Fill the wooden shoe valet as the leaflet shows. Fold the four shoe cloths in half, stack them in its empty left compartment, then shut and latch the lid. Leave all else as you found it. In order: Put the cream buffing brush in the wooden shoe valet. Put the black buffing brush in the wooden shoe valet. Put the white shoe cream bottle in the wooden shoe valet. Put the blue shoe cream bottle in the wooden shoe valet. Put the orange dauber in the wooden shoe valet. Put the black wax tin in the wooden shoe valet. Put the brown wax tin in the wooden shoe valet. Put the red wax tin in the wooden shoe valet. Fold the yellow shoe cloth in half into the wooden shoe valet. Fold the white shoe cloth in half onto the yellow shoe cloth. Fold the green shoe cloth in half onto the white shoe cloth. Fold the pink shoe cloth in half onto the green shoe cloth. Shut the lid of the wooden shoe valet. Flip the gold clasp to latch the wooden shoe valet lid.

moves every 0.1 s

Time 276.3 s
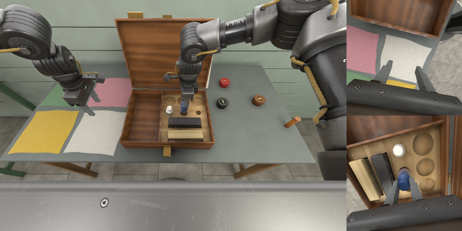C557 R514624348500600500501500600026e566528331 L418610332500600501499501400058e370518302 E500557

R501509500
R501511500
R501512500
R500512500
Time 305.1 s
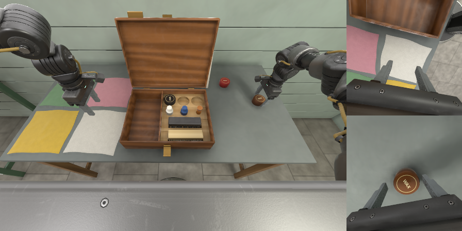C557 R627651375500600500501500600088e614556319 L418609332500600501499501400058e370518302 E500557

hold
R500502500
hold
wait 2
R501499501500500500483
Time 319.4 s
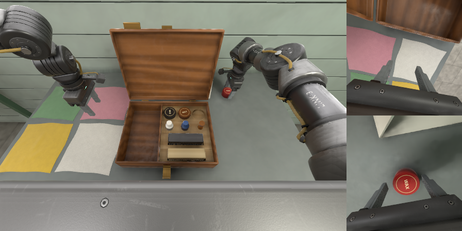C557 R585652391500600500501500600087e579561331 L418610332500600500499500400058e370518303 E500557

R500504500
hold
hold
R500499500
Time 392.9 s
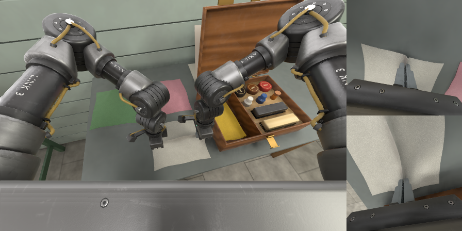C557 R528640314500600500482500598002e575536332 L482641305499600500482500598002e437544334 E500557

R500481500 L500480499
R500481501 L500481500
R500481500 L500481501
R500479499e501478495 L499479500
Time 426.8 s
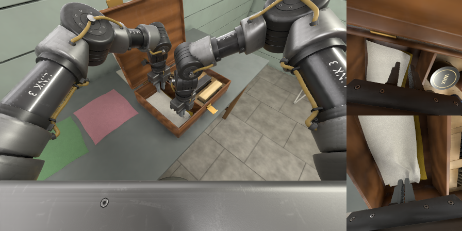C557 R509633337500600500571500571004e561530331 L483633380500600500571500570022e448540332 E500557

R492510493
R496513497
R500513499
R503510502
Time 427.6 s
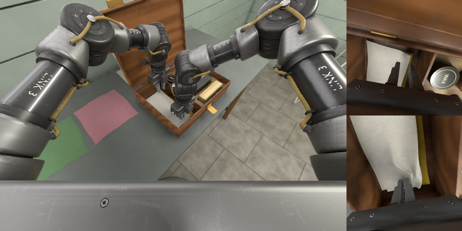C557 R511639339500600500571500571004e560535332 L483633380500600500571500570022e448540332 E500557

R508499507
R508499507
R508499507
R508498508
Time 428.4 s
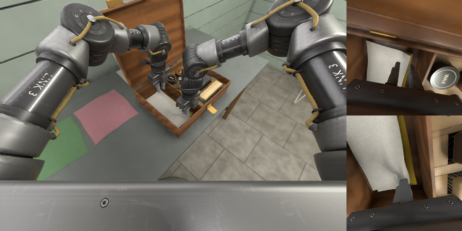C557 R516637344500600500571500571000e566533332 L483633380500600500571500570022e448540332 E500557

R500485504500500500506
R499487502
R499490501
hold
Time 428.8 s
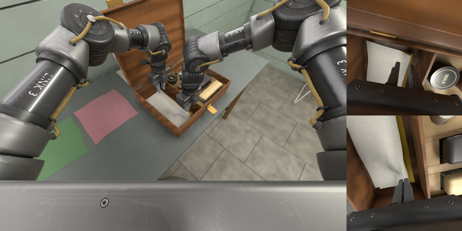C557 R516632345500600500571501571002e566530331 L483633380500600500571500570022e448540332 E500557

R500498500
hold
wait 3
R499495499500500500520 L499491499
R498488498501501500500 L498482499
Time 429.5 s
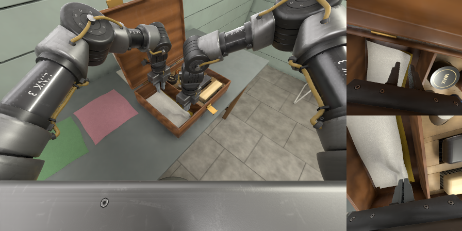C557 R516631345500600499571501571002e566529331 L482632379500600500571500570022e448539332 E500557

R497478497 L497473497501501501500
R497470495500501500519e499475493 L496468495
R497467495500499500500e500473492 L496466493500499500500
R498469493500497499504 L496469490499497500505
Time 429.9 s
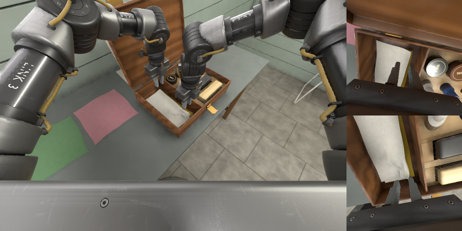C557 R515622344500600500572500570023e567520329 L481622378499600501572500570022e444529331 E500557

R502477490500493500500 L495477482499493500500
R507485486500489500505 L494485473500489500510
R509491484500488500500 L493491469500487500500
R508494485500487500505 L494494467500487500505
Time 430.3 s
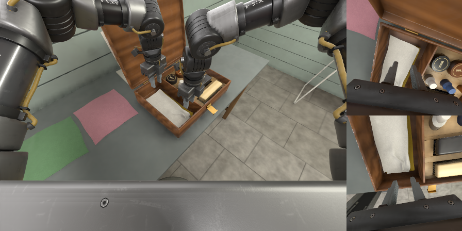C557 R517613339500600501562499579032e570514326 L479613369500600501561500579032e434523330 E500557

R508496485499486500500 L495496466499487500500
R509496486499486500505 L496496467499487500504
R508496486500487500500 L496496467499487500500
R507496486500487500500 L497496467500487500500e485495497
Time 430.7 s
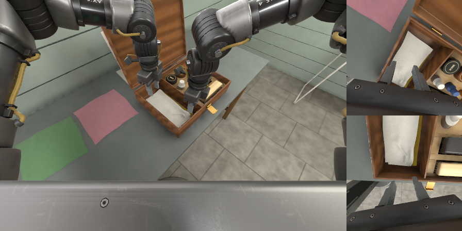C557 R520611333500600500545500589042e574511325 L477611355500600500546500589042e425521329 E500557

R506497489500490499500 L498497472500489500500e490494497
R504498492500493499500 L498498480499492500500e494496498
R502499496500496500500 L499499490
R501499499500498500503 L500500497500499500503
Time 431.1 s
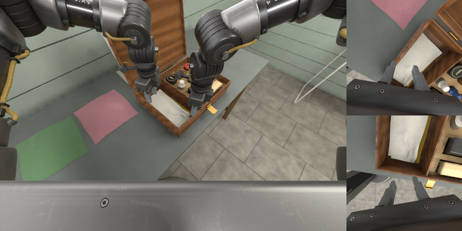C557 R522610329500600501535499594042e575510324 L476610346500600500535500594042e422520329 E500557

L500500500500500500500
R500500500
hold
hold
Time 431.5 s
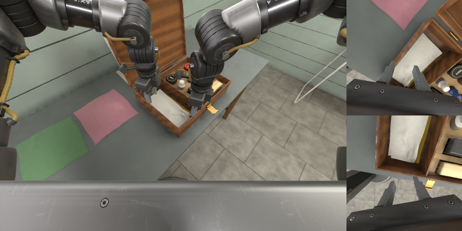C557 R522610329500600501534499594045e575510324 L476610346500600500535500594045e422519329 E500557

hold
B500500502
B500500508
B500500518
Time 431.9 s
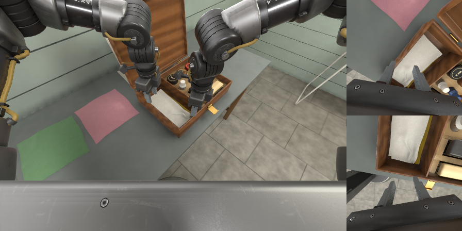C557 R522610329500600501534499594045e575510324 L476610346499600500535500594045e422519329 E500557

B500500528
R498500500 B500500536
L498500500 B500500544
B500500552
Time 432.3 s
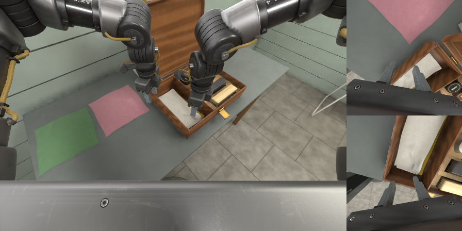C557 R522610329500600501534499594045e575510324 L476610346499600500535500594045e422519328 E500557

L499500499500499500500 B500500559
B500500565
B500500570
B500500574
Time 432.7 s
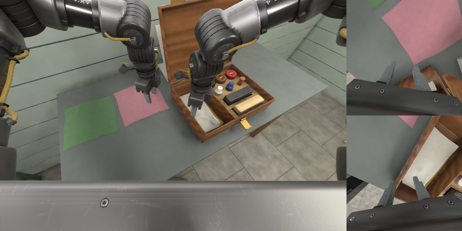C557 R522610329500600500534499594045e578510322 L476610346499600500534500594045e425520331 E500557

R499500499 B500500577
B500500579
B500500582
R499499500 L499499500 B500500581
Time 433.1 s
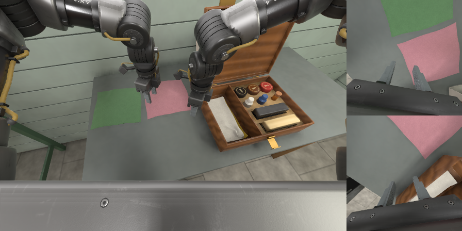C557 R521610329500600500534499594045e578510322 L476610346499600500534500594045e425520331 E500557

B500500581
B500500578
L500500499 B500500574
B500500570
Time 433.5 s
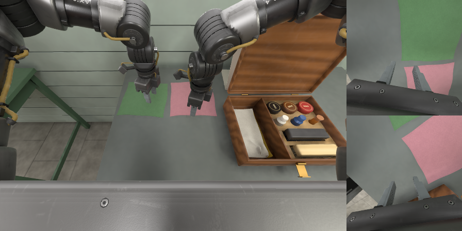C557 R521610329501600500534499594045e577510322 L476610346500600500534500594045e424519330 E500557

B500500566
B500500560
B500500551
B500500544
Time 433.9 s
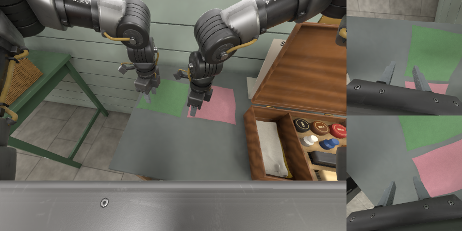C557 R521610329501600500534499594045e576510323 L476610346500600500534500594045e423520330 E500557

R502500499 L502499500 B500500537
B500500528
B500500519
R501500500 L501500500 B500500509
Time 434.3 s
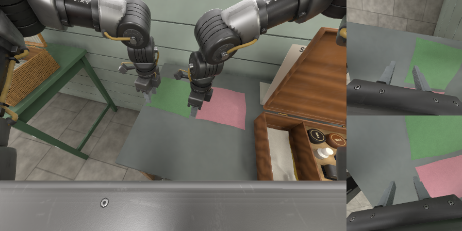C557 R522610329501600501534499594045e575510324 L476610346500600500534500594045e422519329 E500557

R502500500 L502500500
L502500500500501500500
hold
hold
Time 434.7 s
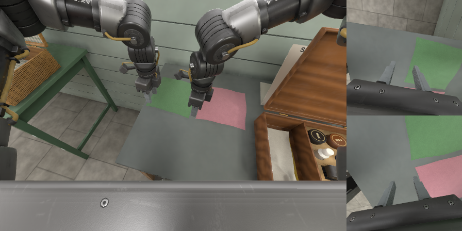C557 R522610329500600501534499594045e575510324 L476610346500600500535500594045e421520329 E500557

hold
R499502506 L500503506
R500506513 L500506512
R500510522 L500510520
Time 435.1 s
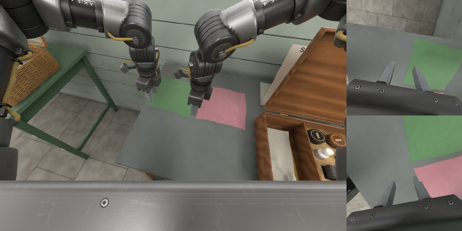C557 R522612333500600501534499594045e575511325 L476612350500600500535500594045e422521329 E500557

R499513527 L499513526500499499500
R498514530 L499514529
R498514530500499500500 L499514528
R499513529 L499513528
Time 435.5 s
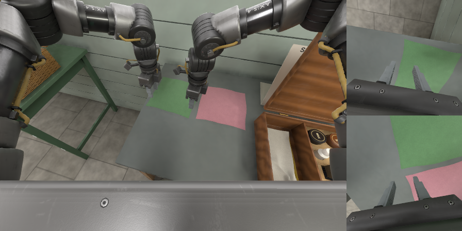C557 R521617345501600500534500594045e573517327 L476618361500600499534500594045e426525331 E500557

R499513530e490510504 L500513528501499501500
R499513530 L500513529
R498514530500499501500 L499514528
R498514530 L498514529500499500500
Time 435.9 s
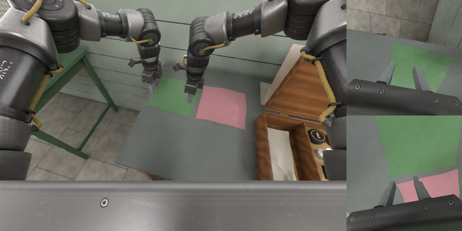C557 R521623357500600499533501594045e568522329 L475623373500600500533500594045e433530332 E500557

R499514531501499500500 L499514529
R499514530 L500514529
R499513529 L500513527
R498510524 L500511523501499500500
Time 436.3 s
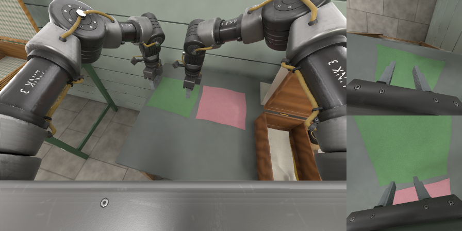C557 R520629369500600500532500595045e562529331 L475629384500600499532501595045e444538333 E500557

R499507518e491513502 L500508517
R499504509500499500500e496512502 L500504509
Re500505501
hold
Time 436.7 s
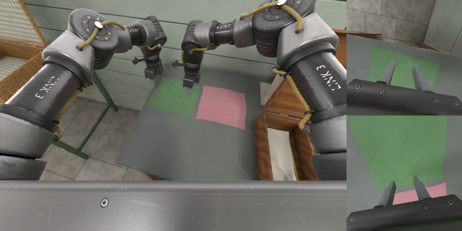C557 R520631372500600500531500595045e559533332 L475631387500600500532500595045e450543332 E500557

hold
hold
hold
R505504499500502500500 L505503501500501500500
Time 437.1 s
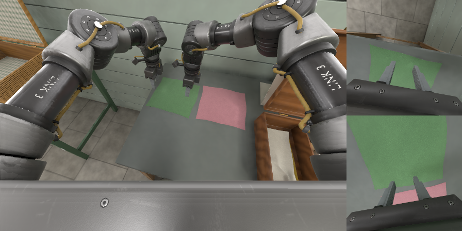C557 R520631372500600500532500595045e559533332 L475631387500600500532500595045e450542332 E500557

R510509499 L510508502500502500500
R512516498500502500500 L513515502500502500500
R511520499501502500500 L511519502500502500500
R506522499 L506521501
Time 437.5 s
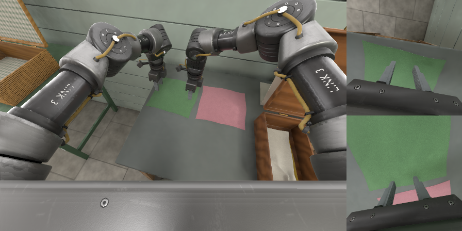C557 R524637372500600500535500594045e562537332 L479637388500600500534500594045e456548331 E500557

R502520500500501500500 L501521501
R499516499 L500517500
R499513500 L500514500501500500500
R500510500 L501509500
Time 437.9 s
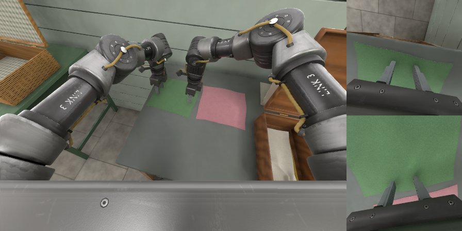C557 R525644372500600500535500594045e562542333 L480644388500600500535500594045e459554330 E500557

R500508500e502512501 L500507500
R500505500 L500505500
R500504500 L500504500
R500503500500500500497 L500503500
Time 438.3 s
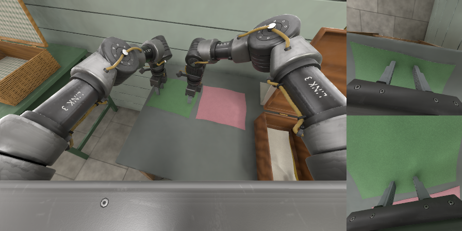C557 R525645372500600500535500594045e562545333 L480645389500600501535499594044e459556331 E500557

hold
hold
hold
hold
R501503500500500500495 L500503500500500500493
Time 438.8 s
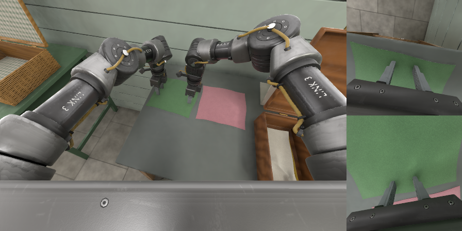C557 R524645372500600500535500594039e562545333 L480645389500600500535500594045e459556331 E500557

hold
hold
L500503501500500500490
R501503501500500500494 L500503501500500500495
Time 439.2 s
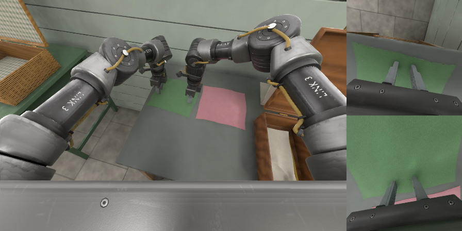C556 R525645372500600500535500594034e563545334 L480645389500600500534500594030e459556331 E500557

L501503501500500500504
hold
L500503500
hold
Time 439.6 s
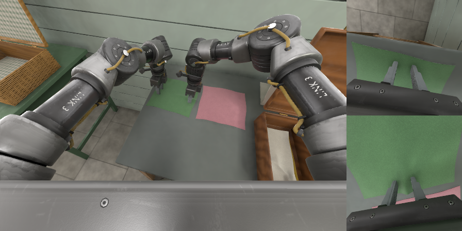C556 R525645372500600500535500594034e563545333 L480645389500600501534500594034e459556330 E500557

R501503501500500500494 L500503500500500500494
hold
hold
hold
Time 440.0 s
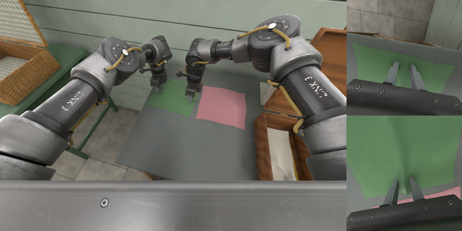C556 R525645372500600500535500594029e563545334 L480645389500600501534500594029e459556331 E500557

hold
hold
R501503501500500500494 L501503501500500499494
hold
hold
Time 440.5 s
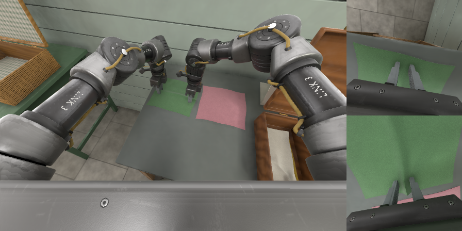C556 R525645372500600500535500594024e563545334 L480645389500600501534499594024e459556331 E500557

hold
hold
hold
R501503500500500500494 L500503501500501500494
hold
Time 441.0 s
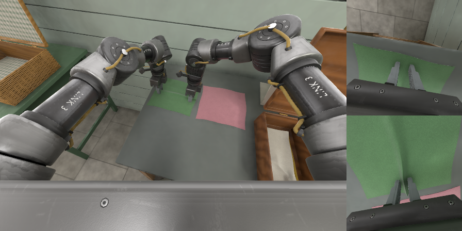C556 R525645372500600500535500594019e563545334 L480645389500600501535499594020e459556331 E500557

R501503501
hold
R501503501500500500494 L501503501500500500494
hold
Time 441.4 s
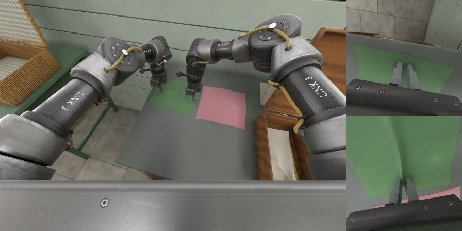C556 R525645372500600500535500594014e563545334 L480645389500600501535499594014e459556331 E500557

hold
hold
R501503501500500499495 L500503500500500500495
hold
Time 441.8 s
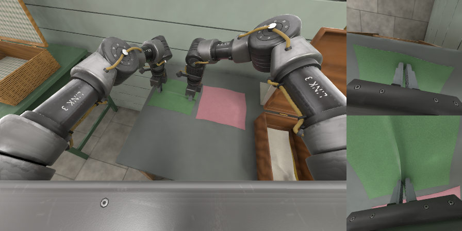C556 R524645372500600500535500594008e563545334 L480645389500600501535499594007e459556331 E500557

R501503501500500500500
hold
R501503501500500500495 L501503501499500500495
hold
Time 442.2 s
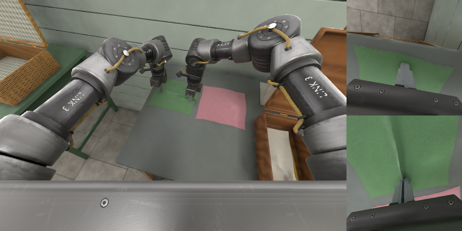C556 R525645372500600500535500594002e563545333 L480645389500600500534500594000e460556330 E500557

hold
hold
hold
R500503500500500500490
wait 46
L501498501
L501494501500501499500
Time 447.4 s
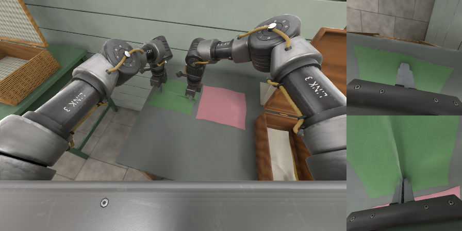C557 R525645372500600501535499594002e563545333 L480645389500600500535500594000e460556330 E500557

L501490501
L500489501
L500493501
hold
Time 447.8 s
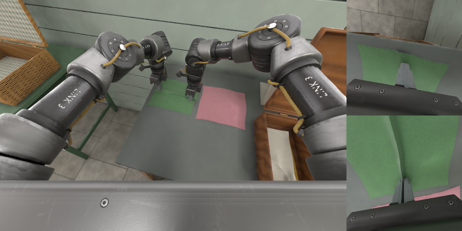C557 R524645372500600501535500594002e563545333 L480641389500600500535500594000e459553331 E500557

hold
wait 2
L500501500500500500540
L500501500500500500540
L500500500500500500540
